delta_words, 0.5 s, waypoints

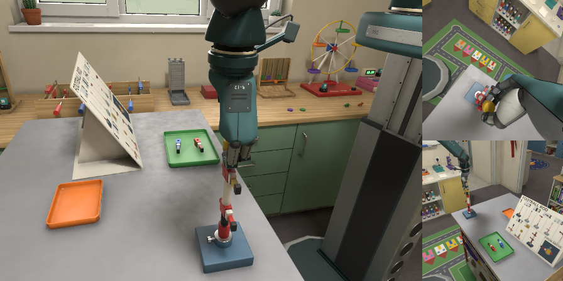R 42 227 414, -7 80 59, 8 60 -80, 23, tips 14 26 124, 24 66 125, 6 64 125. Base. Camera 1282, 2 47 88, 100 -4 0

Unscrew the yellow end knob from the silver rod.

R right 4 away 3 tipaway 1 ccw 64 close 15t502513497i499493499m500494498 B500500500
